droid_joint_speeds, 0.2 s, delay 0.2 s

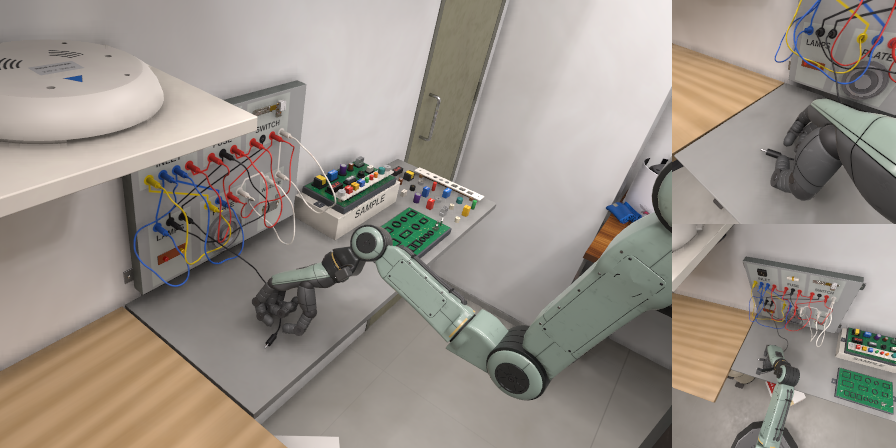R joints -35 9 97 34 -75 -6, 421 430 19, -37 31 -88, 63 77 0, 9, tips 22 37 129, 23 77 130, 8 52 90, -14 48 79. Torso joints 732. Base. Camera -302 610 790, 78 -29 -55, -26 -96 13

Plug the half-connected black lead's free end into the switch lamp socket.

[-0.01, -0.02, -0.08, 0.01, 0.08, -0.04, 0.92, 0.000, 0.000, 0.000, 0.000, 0.000, 0.000, 0.000, 0.000, 0.000, 0.000, 0.000, 0.000, 0.000, 0.000, 0.000, 0.00]
